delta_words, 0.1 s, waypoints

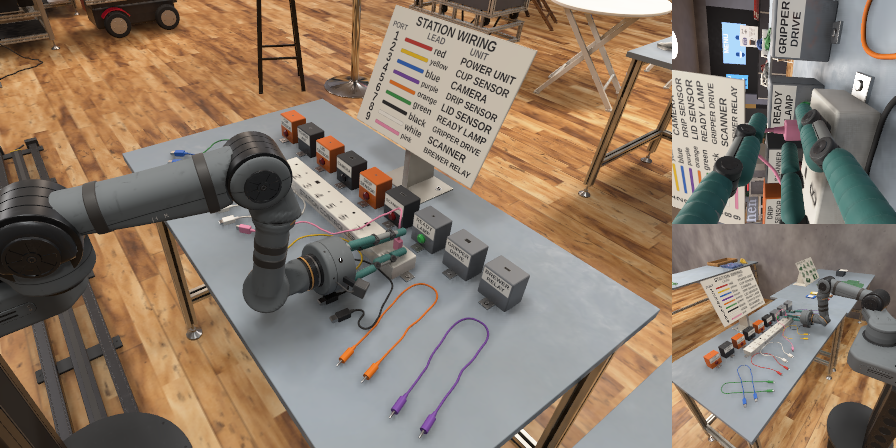R 125 628 739, 82 12 56, 35 68 -65, 34. Base. Camera 694, 0 62 78, 100 0 0

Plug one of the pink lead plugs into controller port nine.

R left 3 up 1 near 2 tipaway 0 open 2 B500500500
